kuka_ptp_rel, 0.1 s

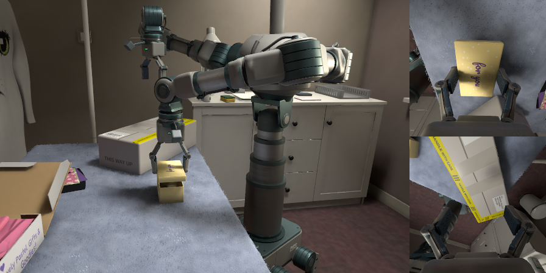R joints 131 67 -102 128 -67 97 -119, 358 -279 285, 0 0 -100, 0 -100 0, 96. L joints 100 18 -107 89 -86 74 -51, 516 31 81, 1 0 -100, 86 -51 1, 71. Torso joints 279. Camera 993 668 404, -66 -70 -28, -73 68 3

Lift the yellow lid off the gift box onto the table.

L: PTP_REL {A1 -0.24, A2 1.47, A3 0.05, A4 -1.67, A5 0.21, A6 0.14, A7 -3.13}
L: GRIP(66.7)
